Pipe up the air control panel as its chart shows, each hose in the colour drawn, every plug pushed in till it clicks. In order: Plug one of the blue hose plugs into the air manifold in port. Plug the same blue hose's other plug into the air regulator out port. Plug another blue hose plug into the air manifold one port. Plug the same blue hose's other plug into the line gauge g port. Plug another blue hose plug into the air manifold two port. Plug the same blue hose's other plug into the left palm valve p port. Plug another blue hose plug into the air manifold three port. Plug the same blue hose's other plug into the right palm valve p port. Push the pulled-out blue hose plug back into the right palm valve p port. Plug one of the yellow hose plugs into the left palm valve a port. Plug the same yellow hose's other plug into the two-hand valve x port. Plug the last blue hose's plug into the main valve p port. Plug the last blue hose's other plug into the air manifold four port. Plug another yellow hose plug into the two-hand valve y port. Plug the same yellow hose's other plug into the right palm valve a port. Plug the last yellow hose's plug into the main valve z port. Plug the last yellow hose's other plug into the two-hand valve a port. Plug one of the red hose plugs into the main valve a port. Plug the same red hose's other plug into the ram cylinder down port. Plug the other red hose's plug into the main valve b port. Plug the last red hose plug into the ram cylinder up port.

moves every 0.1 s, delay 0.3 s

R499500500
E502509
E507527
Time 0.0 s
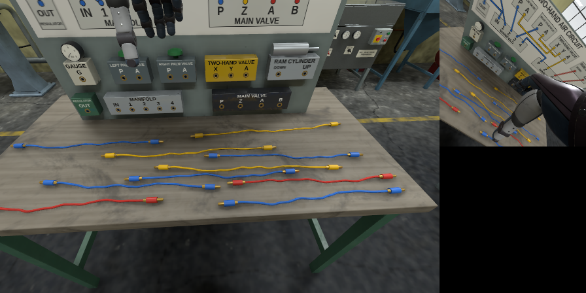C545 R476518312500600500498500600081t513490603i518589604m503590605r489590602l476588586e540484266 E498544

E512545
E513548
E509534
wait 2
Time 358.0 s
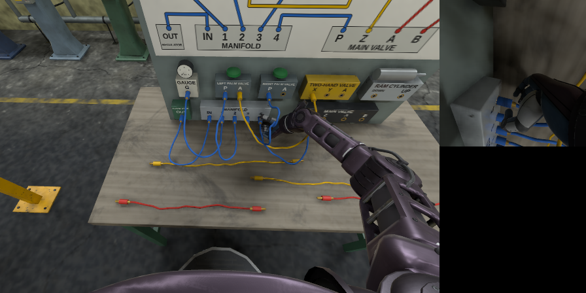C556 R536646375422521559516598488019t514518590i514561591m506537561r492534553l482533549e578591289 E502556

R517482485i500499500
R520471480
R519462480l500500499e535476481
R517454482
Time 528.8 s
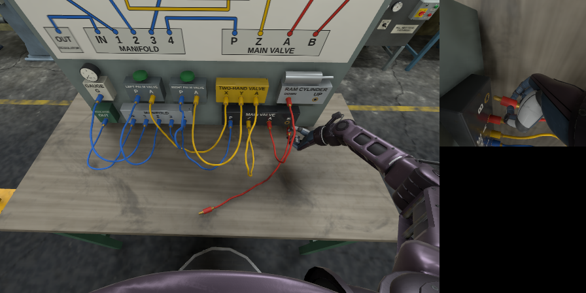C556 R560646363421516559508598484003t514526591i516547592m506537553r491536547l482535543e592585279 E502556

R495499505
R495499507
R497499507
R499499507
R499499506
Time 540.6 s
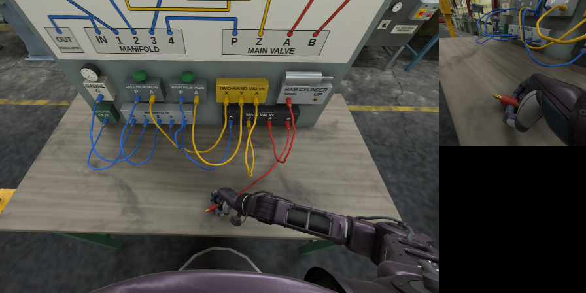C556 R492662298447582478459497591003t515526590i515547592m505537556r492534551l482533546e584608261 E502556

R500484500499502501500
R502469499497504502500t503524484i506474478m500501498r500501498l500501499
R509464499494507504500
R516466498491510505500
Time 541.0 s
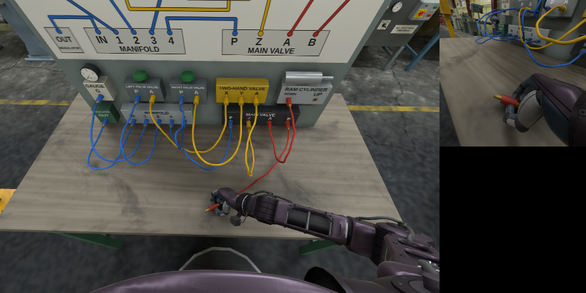C556 R492661298447582479459498591003t515527590i515547593m505537554r492533549l482534544e584608261 E502556

R521471498489513506500
R524473498488514507500r499501499
R526476499487514507500
R528478500487514507500
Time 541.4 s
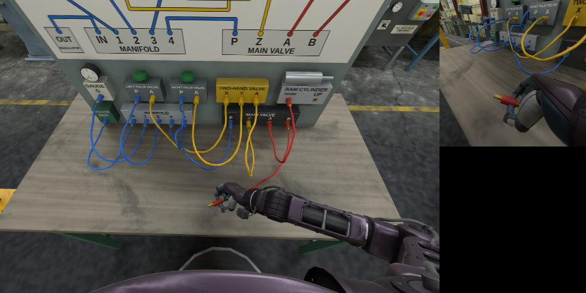C556 R497648297440577477470504595003t514527590i516547593m505538552r492534548l482535543e590603259 E502556

R529481501488514507500
R530482502488515507500
R531483503488515507500
R529485504488514506500
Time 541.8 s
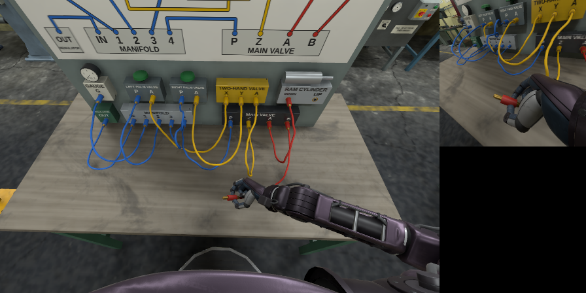C556 R507638297429567478488519597003t514527590i516547593m505538552r491535547l482535543e599595253 E502556

R519490503492509504500
hold
R500500501
hold
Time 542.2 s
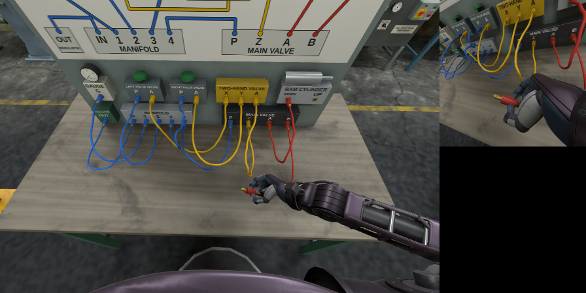C556 R519631299419557483505534594003t514527590i516547593m505538552r491535547l482535543e607584247 E502556

hold
R512495502495505503500
R526489505491511505500
R533486508488515507500
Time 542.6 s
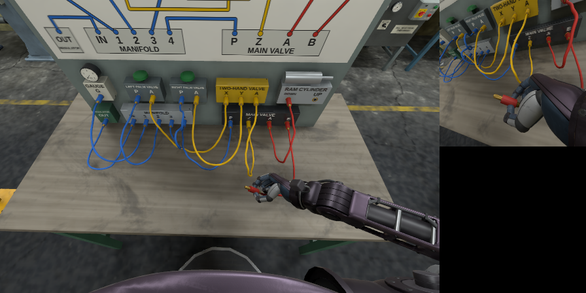C556 R520631299419556484506535593003t514527590i516547593m505538552r491535547l482535543e608581247 E502556

R532487509488515507500
R532488511487515507500
R531488513487515507500
R530488515488514507500
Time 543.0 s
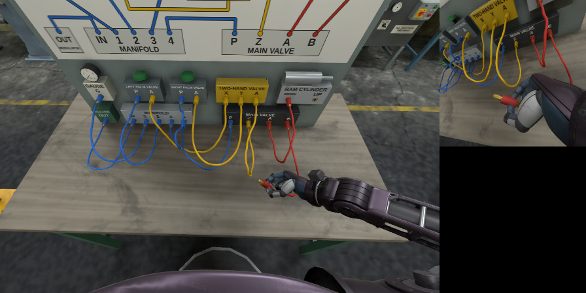C556 R530627301413548490516547587003t514527590i516547593m505538552r491535547l482535543e611573244 E502556

R529489517488514507500
R529489518488515507500
R528489519487515507500
R527490521487515507500
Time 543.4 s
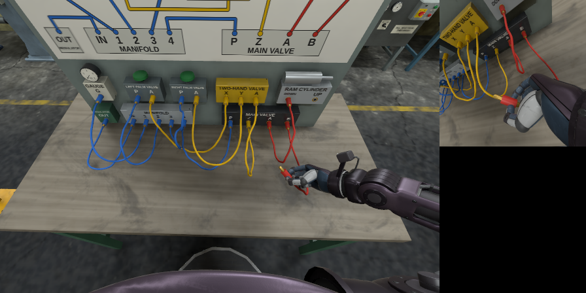C556 R543622307408538500526563573003t514527590i516547593m505538552r491535547l482535543e614562242 E502556

R526490522488515507500
R524491523488515507500
R523492524488515506500
R520493526487514506500
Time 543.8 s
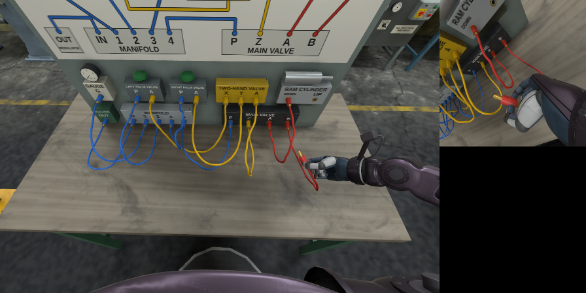C556 R554617315406530514533577554003t514527590i516548593m505538552r491535547l482535543e614557241 E502556

R519494528487515507500
R516495530488515507500
R515496532488515506500e495515519
R513497533488514506500
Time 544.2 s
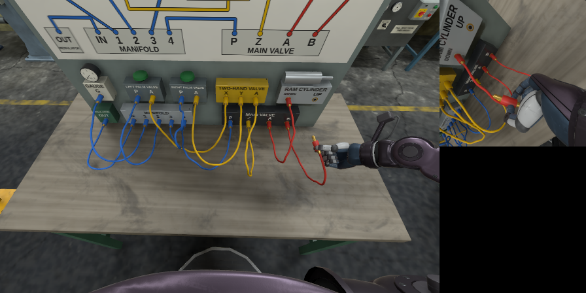C556 R564614325407525528534588533003t514527590i516548593m505538552r491535547l482535543e614559243 E502556

R512498534488515507500
R510499534488515507500
R509500534489514506500
R507502534490512505500
